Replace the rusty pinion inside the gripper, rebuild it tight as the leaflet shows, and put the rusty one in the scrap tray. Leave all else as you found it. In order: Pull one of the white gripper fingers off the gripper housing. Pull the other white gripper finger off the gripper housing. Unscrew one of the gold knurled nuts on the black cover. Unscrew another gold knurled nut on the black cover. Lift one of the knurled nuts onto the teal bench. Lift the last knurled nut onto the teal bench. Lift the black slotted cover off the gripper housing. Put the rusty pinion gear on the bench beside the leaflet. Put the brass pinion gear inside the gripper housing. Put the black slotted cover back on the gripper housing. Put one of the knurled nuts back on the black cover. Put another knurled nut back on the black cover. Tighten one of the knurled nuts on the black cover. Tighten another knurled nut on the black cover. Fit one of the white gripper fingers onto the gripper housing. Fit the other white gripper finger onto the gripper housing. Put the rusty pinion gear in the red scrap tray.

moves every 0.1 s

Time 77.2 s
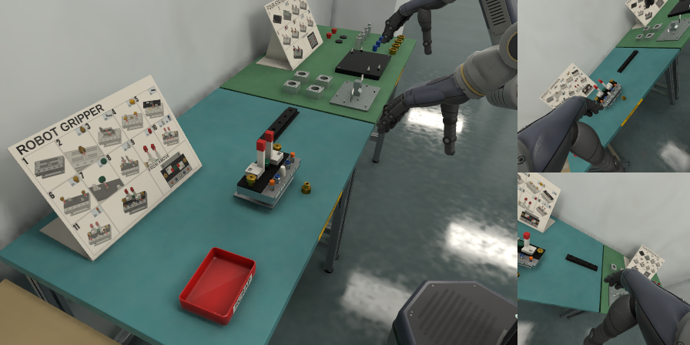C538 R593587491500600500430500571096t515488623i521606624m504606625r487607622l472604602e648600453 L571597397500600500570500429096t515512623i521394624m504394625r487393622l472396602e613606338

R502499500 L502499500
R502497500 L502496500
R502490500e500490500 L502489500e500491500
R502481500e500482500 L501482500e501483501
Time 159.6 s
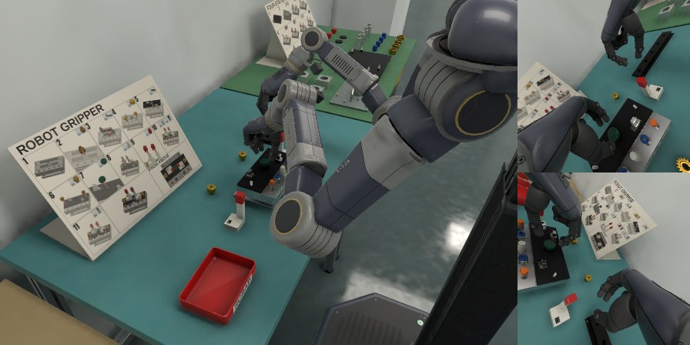C538 R511644502500600500403500477021t515529624i524565625m506565625r490540566l478539560e590629473 L502647456500600500564500423034t515477624i524429625m506429625r490460566l479461559e518616359

L500520500
L501522499501499500500
L501518499
L501510499500500500500
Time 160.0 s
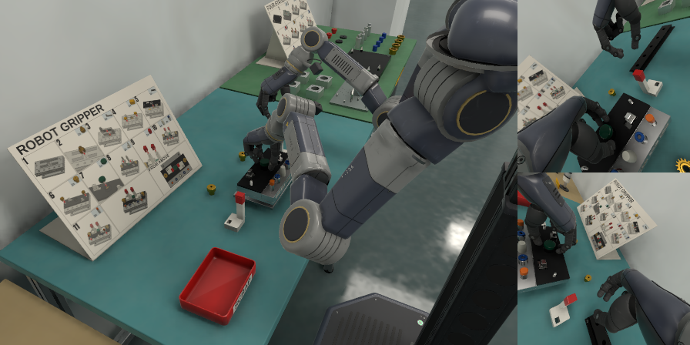C538 R510644502500600500403500477021t515529624i524565625m506565625r490540566l478539560e590629473 L502656456500600500565500424034t515477624i524429625m506429625r490460566l479461559e522620358

hold
L501500500
Lt500496500i500503500m500504500
Lt500495500i500504500m500505500
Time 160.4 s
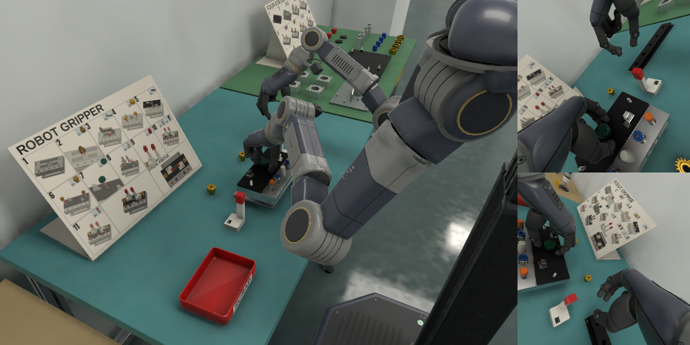C538 R510644502500600500403500477021t515529624i524565625m506565625r490540566l478539560e590629473 L502656456500600500565500424030t515476624i524430625m506431625r490460566l479461559e522620358

Lm500505500
Lt500496500i500504500m500505500
Lt500496500i500504500m500505500
Lt500496500i500504500m500505500
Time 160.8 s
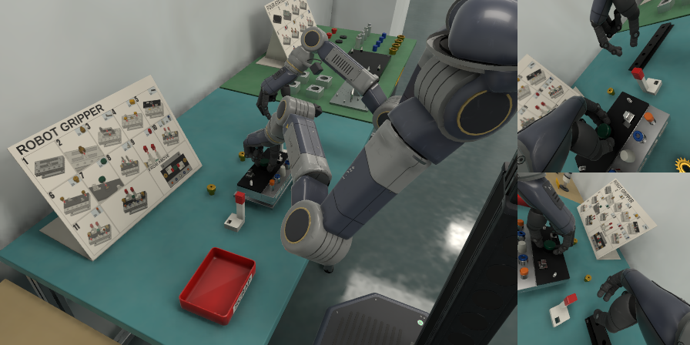C538 R510644502500600500403500477021t515529624i524565625m506565625r490540566l478539560e590629473 L502656456500600500565500424022t515473625i524435625m506436626r490460566l479461559e522620358

Lt499500500i500504500m501500500
Li500504500
Lt500495499i499501500m500503499
Lt501487497i499503499m499507498r500499498l500500499
Lt501483495i499505498m499509497r500500497l501500497
hold
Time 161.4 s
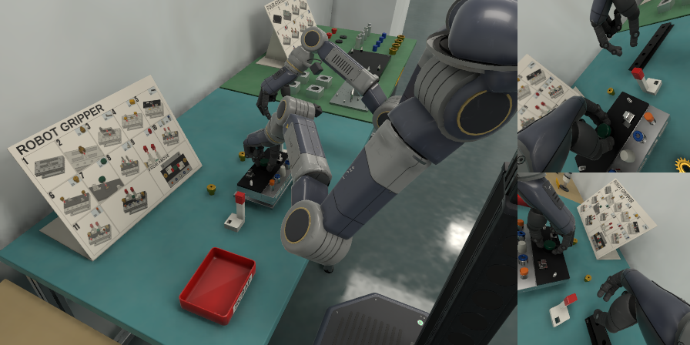C538 R511644502500600500403500477021t515529624i524565625m506565625r490540566l478539560e590629473 L503656456500600500565500424018t516471624i524437625m506438625r490460564l479461557e522620358

Lt501485496i499506498r500500497
Lr500500497l500500498
Ll500500498
L500499499r500500497l500500498
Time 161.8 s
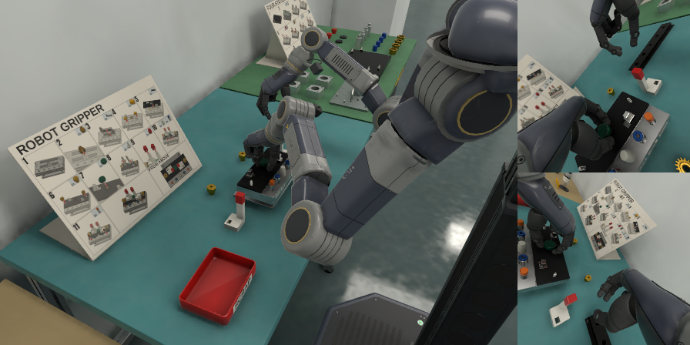C538 R510644502500600500403500477021t515529624i524565625m506565625r490540566l478539560e590629473 L502656456500600500565500424018t516471624i524437625m506438625r491460561l479460555e522620358

L500493499l500499498
L500487500r500499497l500499498
L501484500t501485496m500508497l500499498e491494502
L501483499t501483495i499507498m500509497l500499498
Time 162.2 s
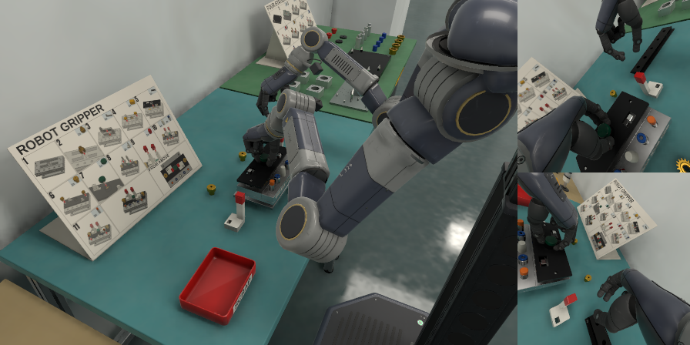C538 R510644502500600500403500477021t515529624i524565625m506565625r490540566l478539560e590629473 L502652456500600500565500424018t516471624i524437625m506438626r491459558l479459552e520618358

L501478499t501481494i499508497m500510496r499499499
L500473496r499499499l500499499
L492476482t501480493i498509497m499511495r499499499
R501500497 L484484467r500499499e502497473
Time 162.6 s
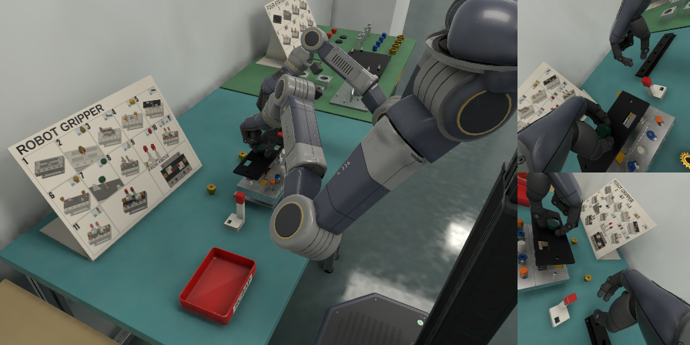C538 R510644502500600500403500477021t515529624i524565625m506565625r490540566l478539560e590629473 L500642451500600500565500424018t515470624i524437625m506438626r490458556l478458551e518616357

R499501484 L479492458r500498499e508499464
R496502470500499500500 L478497455e513501463
R494504459 L478498454e516501464
R492504452500499500500 L478498455e517499466
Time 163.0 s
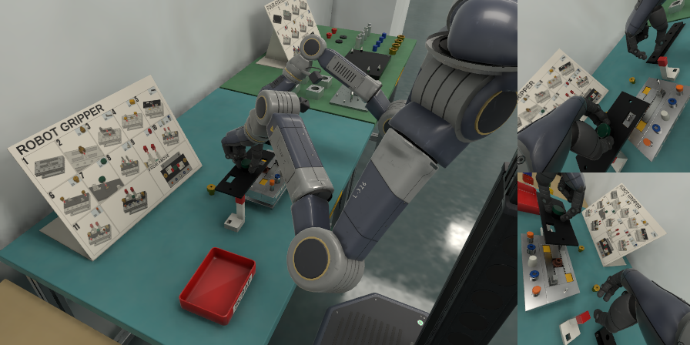C538 R508645488500600500403500476021t515529624i524565625m506565625r490540566l478539560e592631469 L490641431500600500565500424017t515470624i523437625m505438626r490457556l478458551e523616341

R492505450500498501500 L478499456e516497469
R493505450 L480499458e515496473
R493504451500498500500 L484498466e512496479
R493504453 L488498476e507496486
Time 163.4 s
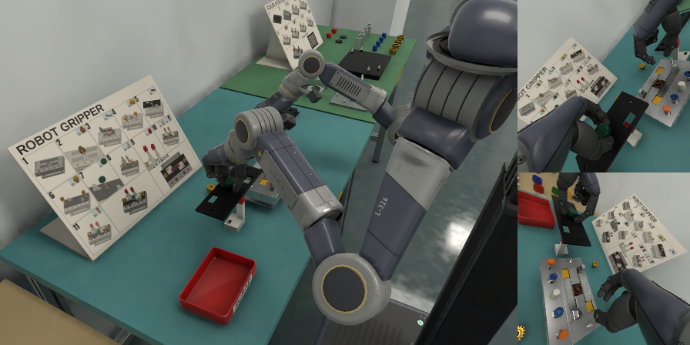C538 R504647466500600501404500473021t515529624i524565625m506565625r490540566l478539560e596632464 L481640414500600501565500424017t515470624i523437625m505438626r490457556l478458551e531615329

R494504461499499500500 L494499487
R497503472
R499501486
hold
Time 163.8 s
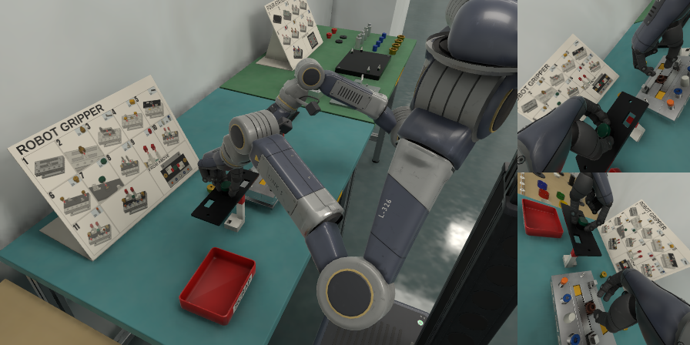C538 R503649456500600500404500473021t515529624i524565625m506565625r490540566l478539560e596633463 L480641412500600500565500424017t515470624i523437625m505438626r490457556l478458551e532615327

hold
L501498500
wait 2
R502500501
hold
